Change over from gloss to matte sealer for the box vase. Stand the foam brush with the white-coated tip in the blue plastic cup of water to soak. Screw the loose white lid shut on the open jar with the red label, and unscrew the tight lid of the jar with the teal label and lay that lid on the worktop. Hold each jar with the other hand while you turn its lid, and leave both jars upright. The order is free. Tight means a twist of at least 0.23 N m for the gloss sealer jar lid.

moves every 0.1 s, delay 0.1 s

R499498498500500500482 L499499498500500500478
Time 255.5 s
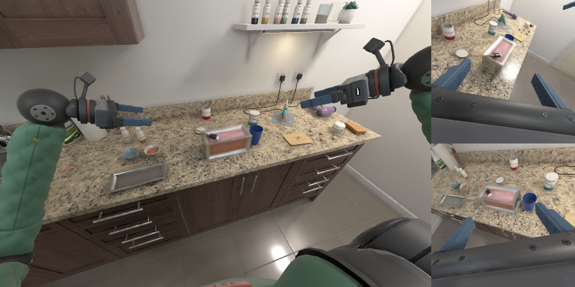C541 R573548358440555558571504570110e678607275 L442562356578538550556492418110e346636268

R496494507503501502500 L502491504498499502500
R492488522508503504500 L507479513495496506500
R489483535512505507500 L512471522493494510500e507460558
R487481542514505509500 L514469526491493512500e513453565
R485480547515505510500 L516471529489493513500e513446563
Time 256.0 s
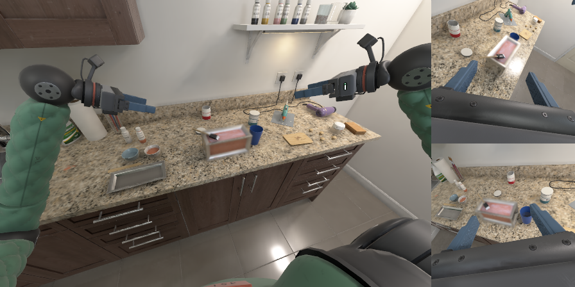C541 R569543371439541568575500566092e679604279 L447552365569552550563491423088e348621288

R482479550517506510500 L515475531489492513500e513442556
R479482551517506510500 L515482533489491513500e517447550
R477484553517505509500 L515490535488490513500e522451546
R479489549514504508500 L515498533489492512500e520457537
R483494539511502506500 L512504527491494509500e512466524
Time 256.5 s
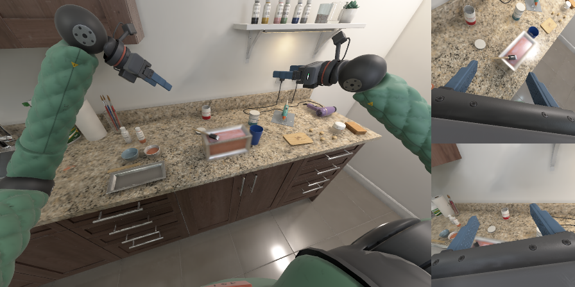C541 R559535398442511581581496559092e681589289 L455545382547576545575492435088e356594312

R486497529508502505500e502468516 L508506521493494507500e506472516
R487497524507501504500e502465515 L506507517494495506500e503472511
R488498521506501503500e501467515 L506507516494496505500e503473510
R491501517504501503500e498478515 L505509514495496504500e506484509
R493502515503500502500e494495516 L505509513496497503500
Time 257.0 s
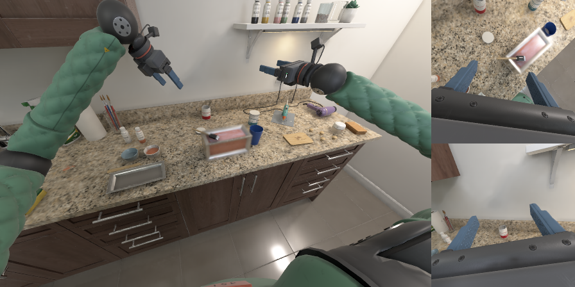C541 R553535411444498582582495556092e681575296 L459550392534586539582493442088e357580317

R494502514503500501500 L505509512497497503500
R493502514503500502500 L505509512496497503500e508492508
R491502513503500502500e482536524 L505510511496497503500e504485506
R490503515503500502500e477544526 L504511513496497503500e504483506
R484508526504499502500 L506521520494495505500e514490512
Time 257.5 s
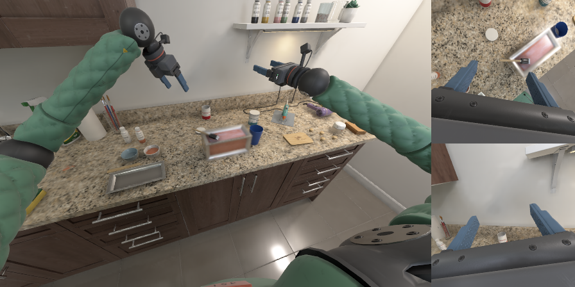C541 R549537419444493582583495556092e677582303 L461555399528590535584494447088e359576320

R477516537504499502500 L510533528491493506500e524494518
R472524543504498502500e450561541 L512542533490492507500e524487518
R471528542503497501500e446563536 L511545534490493506500e525488518
R471531537501496500500e457543529 L509543530492493506500
R472534534500495499500 L510546526492493505500
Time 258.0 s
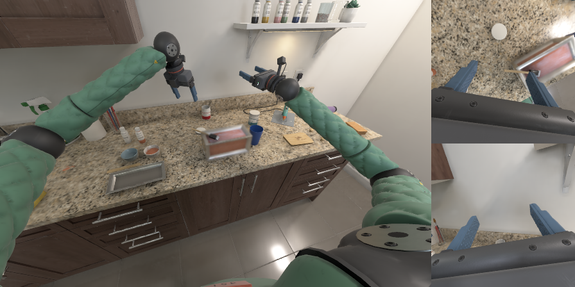C541 R536550440440487579580494560092e653613321 L467577415513597520591496459088e370570327

R473536531499495498500 L509545525493494505500
R474539530498494497500 L508547526493494504500
R474542527496493496500 L508547525493494504500
R474545526495493495500e494472524 L508549525493494504500
R475547524494493495500e495465526 L508548524494494503500
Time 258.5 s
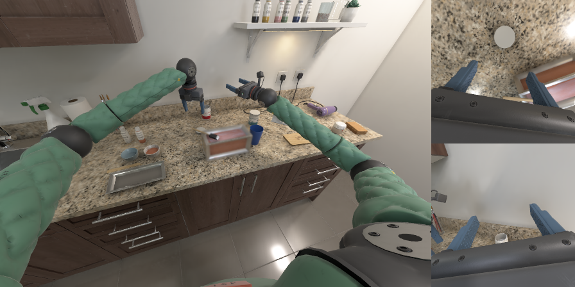C541 R521572457431494572572493569092e647609332 L472602430504600507595498470088e386575335

R476546521494493495500e494464526 L506546521495495503500
R482538515494494495500e493468523 L504534514497497502500
R486529510495495495500e493469521 L502519508498498501500
R488525506496496496500e493469520 L501511505499498501500
R487523505496496496500e491473519 L502510504
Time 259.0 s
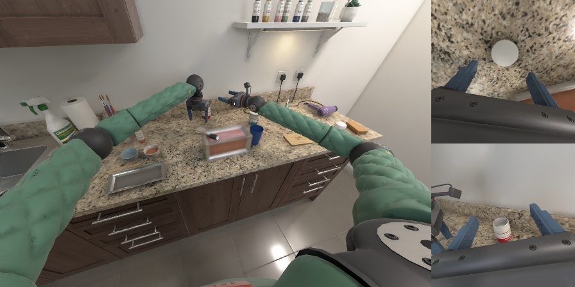C541 R513590465424505565565494576092e644598339 L474618437501600501597500476088e395580337

R486526506496496496500e485488518 L501507503500499500500
R485526507495496496500e479509515
R484528505495495495500e474528511
R482534505494494495500e469538510
R480543508493492494500e462539512
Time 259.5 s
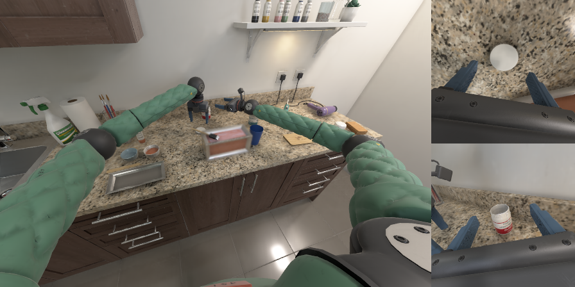C541 R506607470419516557557496582092e637597346 L475621438500600500597500477088e397581338

R479546509492492493500e459536514
R482539508493493493500e463526514
R488527504495495495500e472517511
R494514500
L500499499
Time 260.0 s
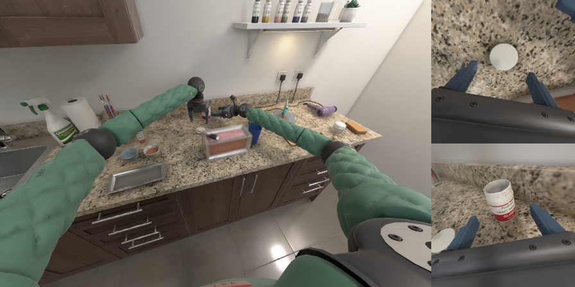C541 R499623475416528546548499588092e626606351 L475621438500600501597500477088e398581338

R498505499
hold
hold
hold
R498504497 L499497498
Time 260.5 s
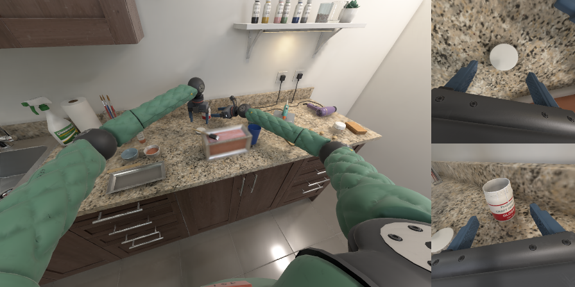C541 R499623476416528546548500588092e625606352 L475621439500600500597500477088e398581339

hold
L499497499
hold
hold
R497503497
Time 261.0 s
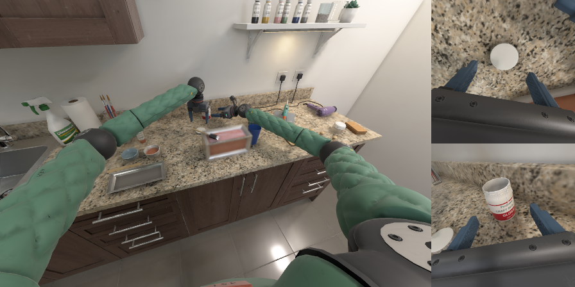C541 R499623476416528546548500588092e625606352 L475621439500600500597500477088e398581339

Re496494506
Re499482509
Re500474511
Re499473511
Re497476511 L499496496500500500500
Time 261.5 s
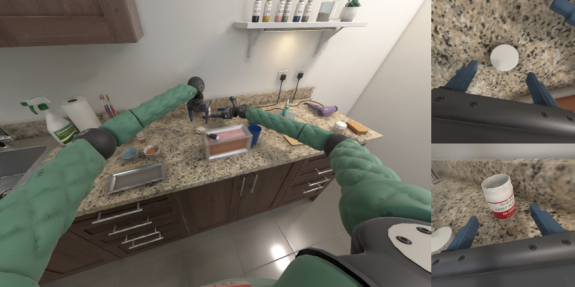C541 R498625475416529546548500588092e627598353 L475621438500600500597500477088e398580337

R499496496e495479510
Re493482510 L499498498
Re491485510
Re491487509 L500500499
R500498499e491487509
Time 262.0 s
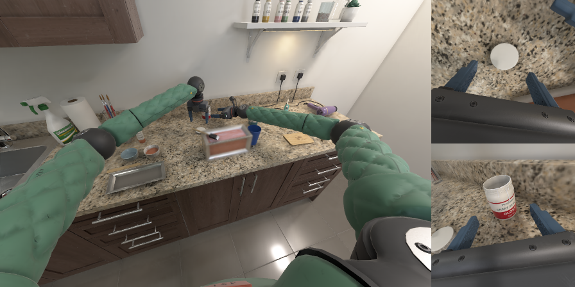C541 R498624474416529546548500588092e629581357 L475620438500600500597500477088e397580338

R500498499e490489509
Re490487509
Re489489509
Re489491508
Re489490508
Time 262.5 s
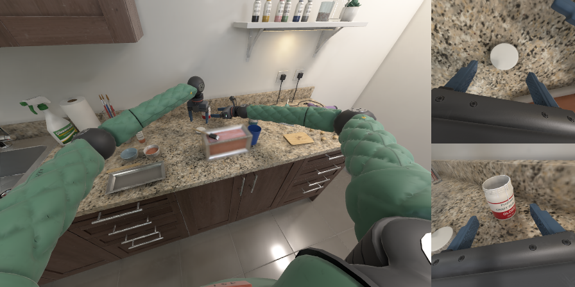C541 R498624474416529546548500588092e629573359 L475620438500600500597500477088e397580337

Re488490509
Re488490509
Re487489509
Re487489509
Re486487509
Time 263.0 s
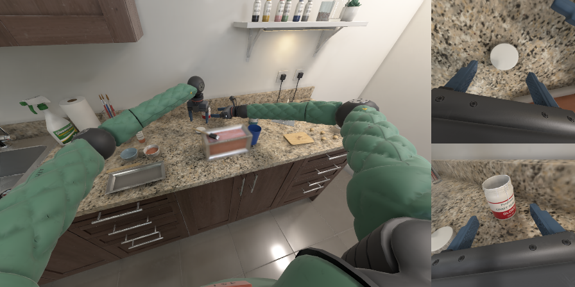C541 R498624474416529546548500588092e627564361 L475620438500600500597500477088e397580337

Re486489509
Re484486510
Re484486510 Le510500503
Re483483510
Re481484511 Le510502503
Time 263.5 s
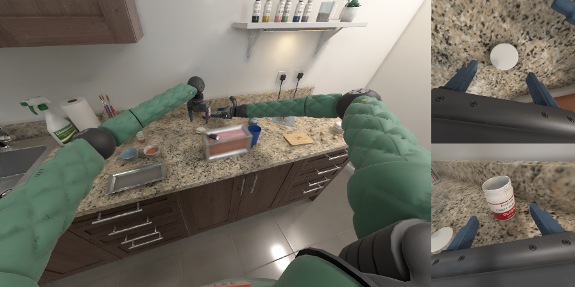C541 R498625474416529546548500588092e624555363 L475621438500600500597500477088e397580337

Re481485510
hold
hold
hold
hold
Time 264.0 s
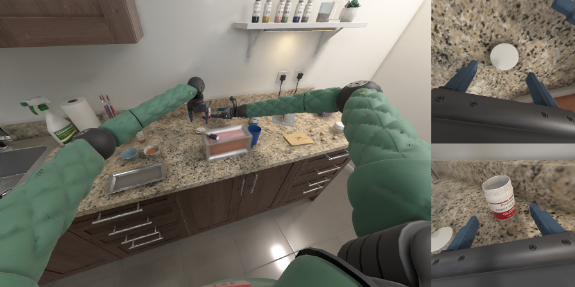C541 R498625474416529546548500588092e622551364 L475621438500600500597500477088e397580337

hold
R489502502 L500514499
R478506507500500500496 L501528500500500500496
R471510510 L501534500
R472510511e461511519 L500528500
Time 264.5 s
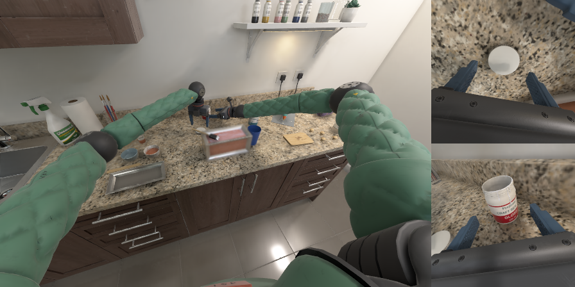C541 R491627477416529545547500588088e615554368 L475630438500600500597500477084e398585337

R476507509500500500496e464509516 L501523499500500500496e511509501
R479502508e468509513 L501518498e513513500
R483501507500501500496e470509512 L500508498e513512500
R485501506
R491501503 L499498498
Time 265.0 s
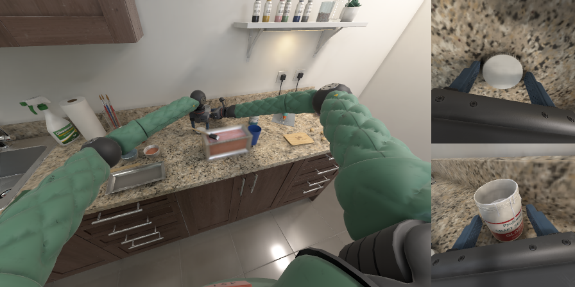C541 R482630482416529545548500588080e606556372 L476638438500600500597500477080e400589336

hold
hold
R500498498501500500496 L500499499501500500496
hold
R499499498500500500496
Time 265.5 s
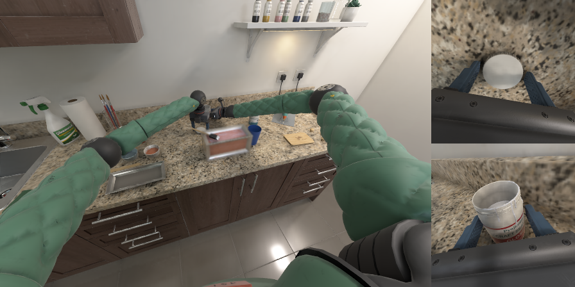C541 R480630483416529546548500588076e604557373 L476638438500600500597500477076e399589336

L499498498500500500496
R499498499500500500496
L499498499500500500496
R500499498500500500496
L500498499500500500496
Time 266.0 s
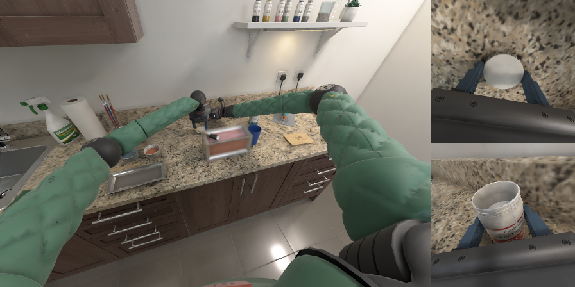C541 R480630483416529546548500588064e604556373 L476638438500600500597500477068e400589336

R500499498500500500496
L499498498500500500496
R499498498500500500496 L499498498
hold
R499497498 L500496499
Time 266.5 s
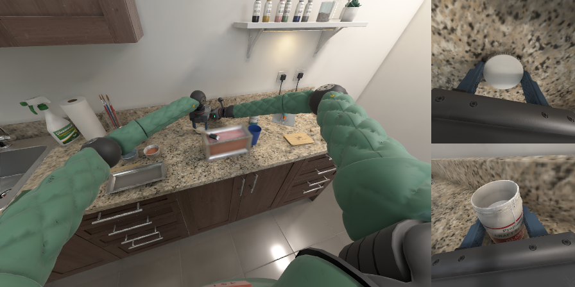C541 R480630483416529545547500588061e604556373 L476638438500600500597500477066e400589336

R500489499 L500485499
R500482499 L500473498
R500484498 L499468498
L499472498
L499484498
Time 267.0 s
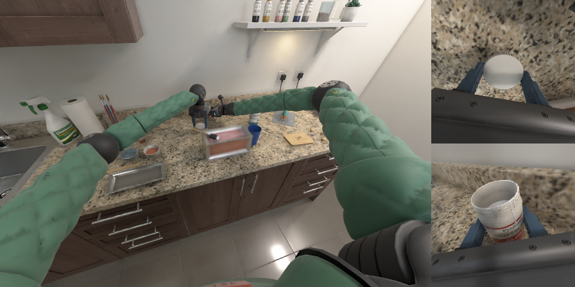C541 R480626483416529545547500588061e605553372 L476628438500600500597500477066e399584337

L500494499
hold
hold
hold
L499497498
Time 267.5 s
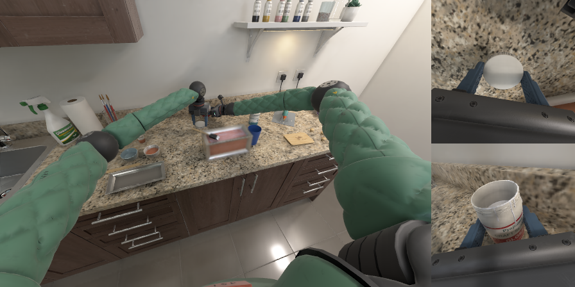C541 R480626483416529545547500588061e605553372 L476627438500600500597500477066e399583337

R499496497 L499497498
R499496496 L499497497
R499496497
hold
R499498498
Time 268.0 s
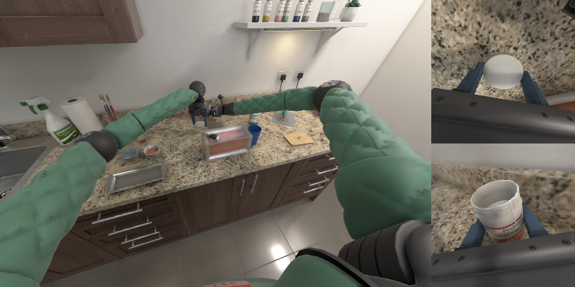C541 R480625482416529545547500588061e605553372 L476626438500600500597500477066e398583337

hold
hold
R493496492500497500500
R484494483500492500500
R475493474501486500500e468482510
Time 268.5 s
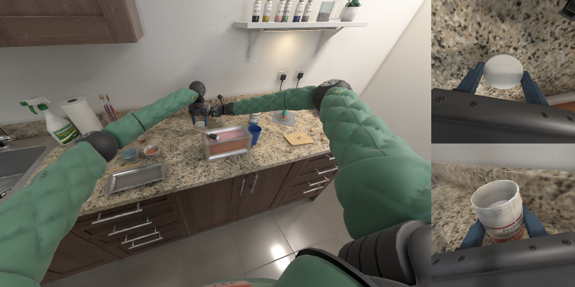C541 R478625480414529543545501589061e605552372 L476626438500600500597500477066e398583337

R470495468501482499500e464484511
R468497467500481499500e465496511
R470502469500483500500 L499497499
R478506475500487500500 L499488503501498499500
R485508483500491500500e479520507 L498473509502494498500
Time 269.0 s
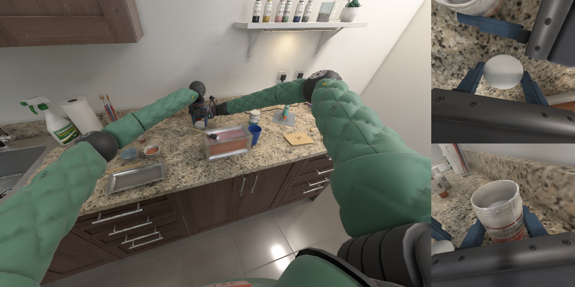C541 R464625466406529516517500599061e595546375 L476626438500600500597500477066e399583337

R492509490500495500500 L495459516503490498500
R498512495 L493454522504486498500
R497509494 L488453531505482498500
L486466531503481499500
L484486528500481500500
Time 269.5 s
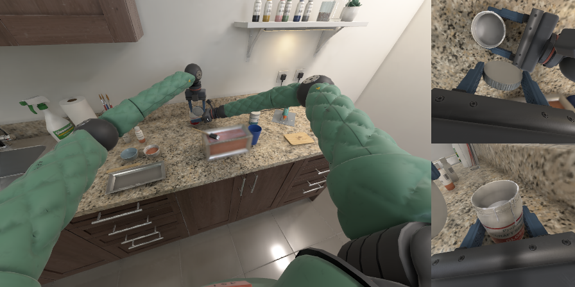C541 R461630462405529510510500599061e592550376 L472606449503600505600498499066e402573340

L483504527498481501500
L484516522497484501500
L486520516497488501500
R499498499 L491514508498493501500
L496506501
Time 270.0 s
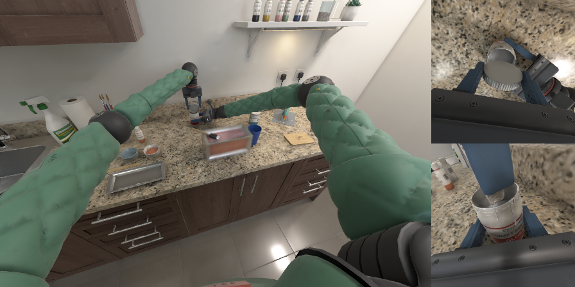C541 R461630462405529510511500599061e592550376 L465611462500600500596499527066e414567343

L499499498
hold
hold
L500499498500499500500
hold
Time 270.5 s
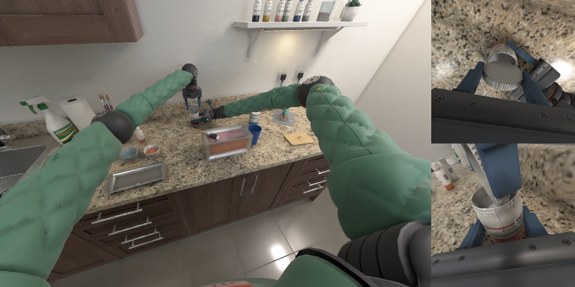C541 R461630462405529510511500599061e592551376 L464611462500600500596500528066e416567344

R499499500
hold
hold
L500487497500500500508
L498477496501500500500
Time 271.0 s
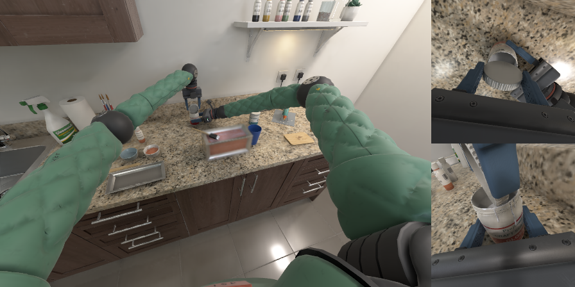C541 R461630462405529510511500599061e592551376 L464611462500600500596500529066e416567344

L491478492506500501500
L482488485511500503500
L476495480515500504500e453517485
L474499477517500505500e451521481
L475505475519500505500
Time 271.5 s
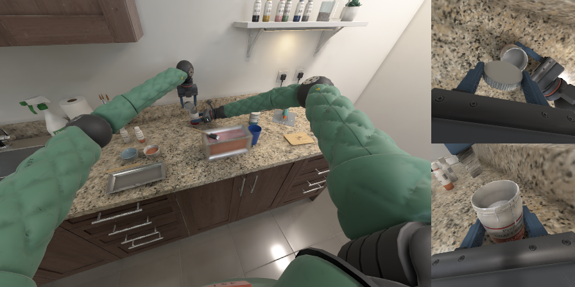C541 R461630462405529510511500599061e592551376 L457605456495598517596500529066e399569339

L478510476519501505500
L480515477518500506500
R501498499 L482519478518500506500
L484527478518500505500
L486529480517500504500
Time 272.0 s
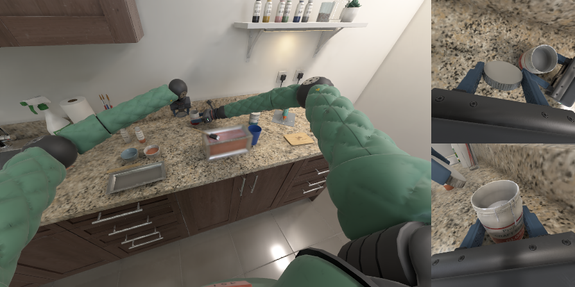C541 R461630463405529510511500599061e592551377 L447613445485586549596501529066e372579326

L491531486512500503500
L495531492507500502500
L499529497
L499526498499500500500
L500517496493500498500
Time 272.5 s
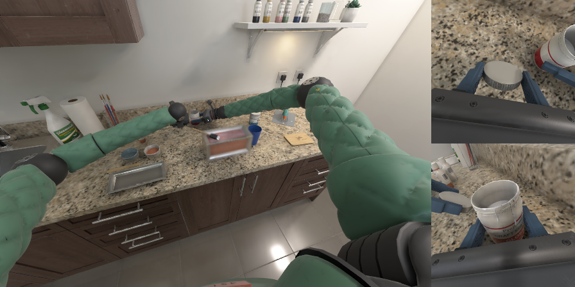C541 R462630463405529510511500599061e592551377 L444631440482577561596500529066e364591317

R499498498 L500509494486500496500
L501503493482500495500
L501505492480500494500
L501506493480500494508
L501507494480500494500
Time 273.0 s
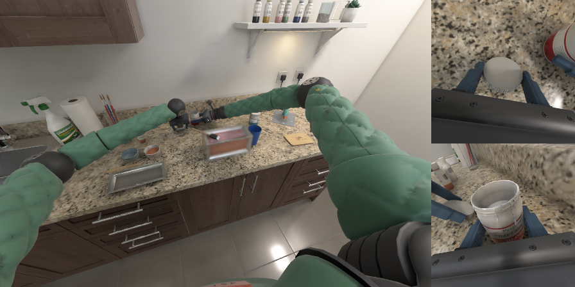C541 R461630463405529510511500599061e592552377 L444634438489592537596500529067e369590321

L501507495480500494500
L501508496481500494500
L500506496482500495500
L500505495483500495500
L500502496489500496500
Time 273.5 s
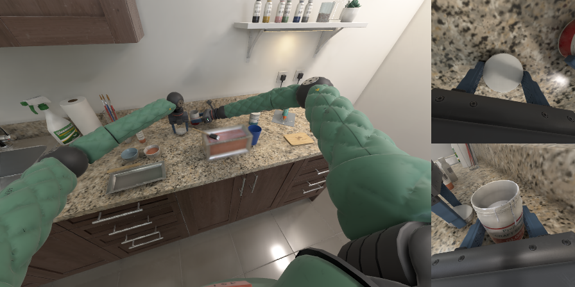C541 R461630463405529510511500599061e592551377 L445638436498600507596500528067e376590325

hold
L500499498499500500500
hold
L500499499
L500499499500500500511
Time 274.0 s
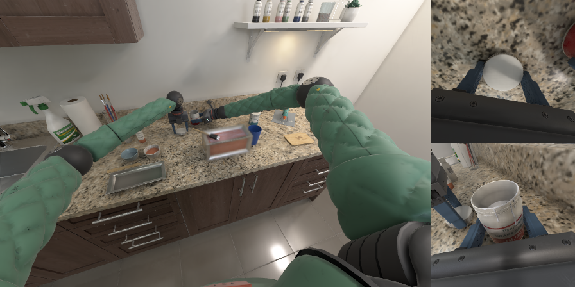C541 R461630463405529510511500599061e592551377 L445638436500600500596500529067e379590327

hold
hold
hold
L499498498
hold
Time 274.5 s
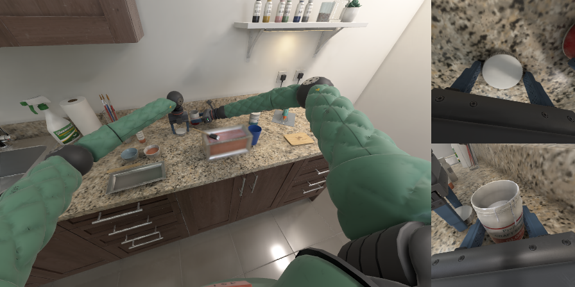C541 R461630463405529510511500599061e592551377 L445638436500600500596500529078e379590327

L500497497
L500498498500500500496
hold
hold
L500498498500500500496
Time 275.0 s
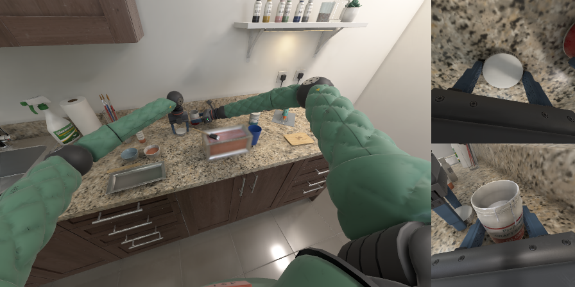C541 R461630463405529510511500599061e592551377 L445638435500600500596500529074e379590327

hold
L500498499500500500496
L499498499
L499498499500500500496
hold
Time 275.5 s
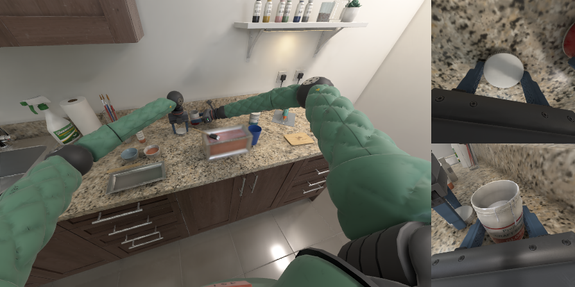C541 R461630463405529510511500599061e592551377 L445638435500600500596501529067e379590327

L500498498501500500496
L500496498
L499483498
L499467499
L499453499
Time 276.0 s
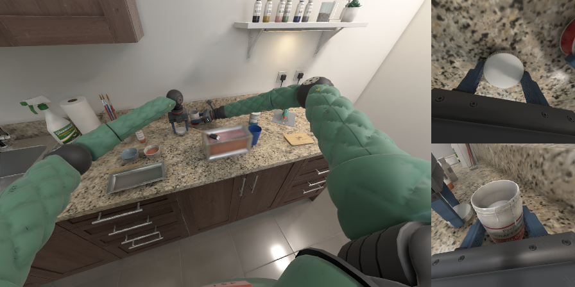C541 R461630463405529510511500599061e592551377 L445634435499600500596500529066e378589327

L501448500
L506447507
L513455516
L522469528
R500498499 L528484537
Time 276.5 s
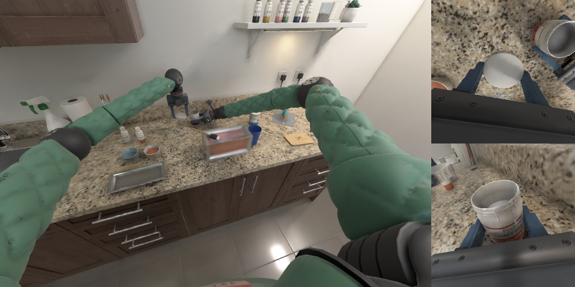C541 R461630463405529510511500599061e592551377 L450609443500600500596500529066e386573334

L531498541500500500500
L530505540
L525508532
L517508522
L508505511
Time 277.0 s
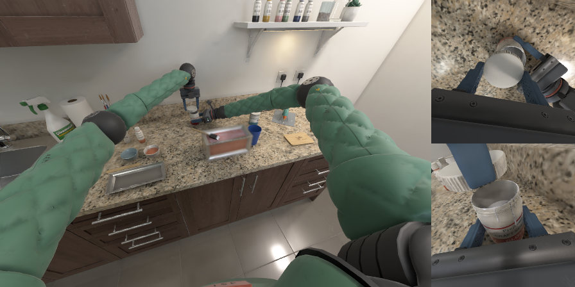C541 R461630462405529510511500599061e592551376 L463611460500600499596501529066e409567342

R498498498
hold
hold
R501498499500500500492 L500503498500500500492
R501498499 L500507497
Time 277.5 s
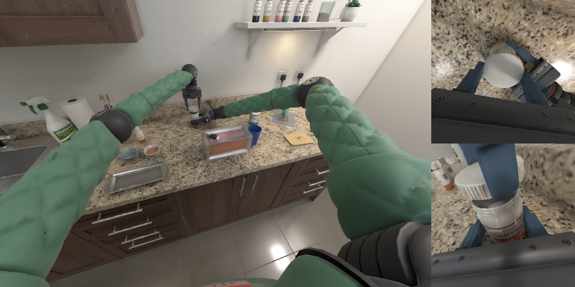C541 R461630462405529510511500599061e592551376 L464612462500600500596500529066e415566344

L499508497
L499507498
L499507498
L500506498
L499503497
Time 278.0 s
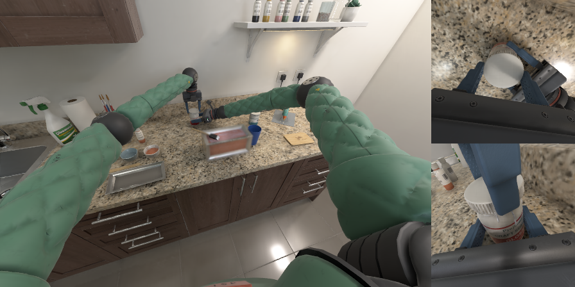C541 R461630462405529510510500599061e592551376 L464617462500600500596500529066e415569343

hold
hold
hold
L500500498500500499508
L500501499500504499500
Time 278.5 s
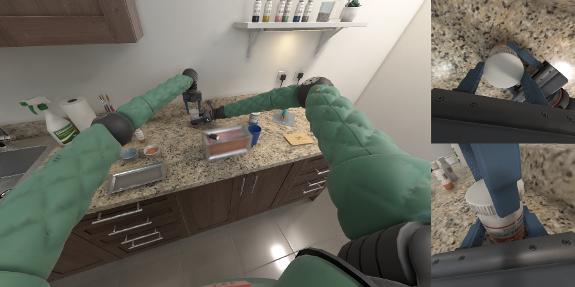C541 R461630462405529510510499599061e592551376 L464617462500600500596500529066e415569343

L499502499500523500500
L499502498501545500500
L500502498501556499500
L500502498500559500500
L500501498500558500500
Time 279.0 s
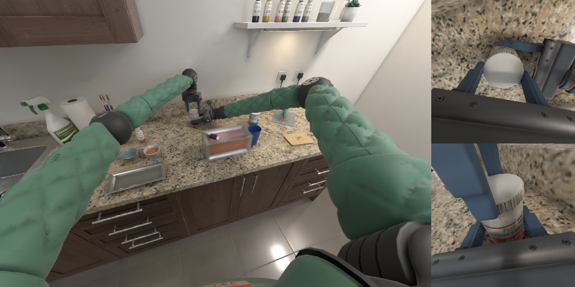C541 R461630463405529510511500599061e592552377 L464617462500600500595500468066e414568344

L500501498500560500500
L500501498500560500500
L501501498500559500500
L501501498500559500500e522503503
L501501497501559500500
